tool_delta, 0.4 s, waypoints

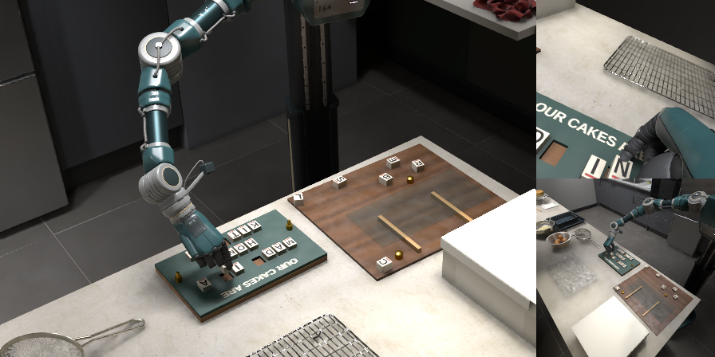R -182 1203 1432, 25 96 16, 55 0 -84, 11, tips 16 29 124, 15 63 126, 7 45 63, -10 42 56, -22 42 51. Base. Camera 1268, -4 57 82, 100 7 0

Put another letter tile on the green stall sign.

R495501513499500501489t501512497i502487496m500500500r501499501l500500500 B500500500
